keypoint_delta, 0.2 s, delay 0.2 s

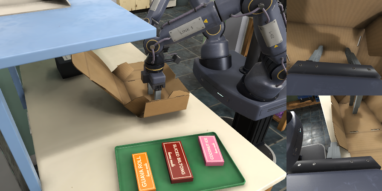R 80 519 980, 22 56 -80, -96 0 -27, 0. L 34 527 735, 0 100 0, 28 0 -96, 70. Base. Camera 542, -1 58 82, 100 1 0

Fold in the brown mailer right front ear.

R452484482508494499500493495 L500507500502501495500501503 B500500500
